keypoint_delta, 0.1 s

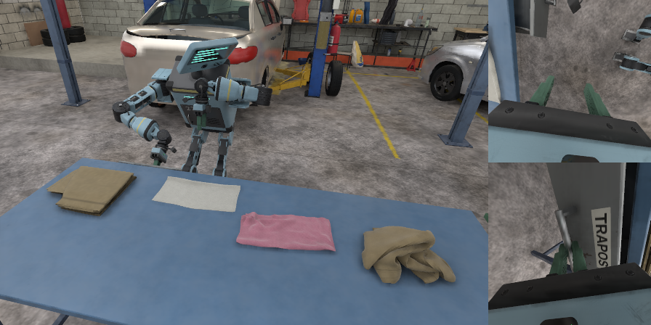R -461 866 1336, -16 64 -75, -13 -76 -63, 11. L -207 629 1420, -3 99 -16, 21 16 96, 58. Base. Camera 1588, 1 51 86, 100 -2 0

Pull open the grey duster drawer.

R504499521498493493502511507 L500500501500500499500499499 B500500500
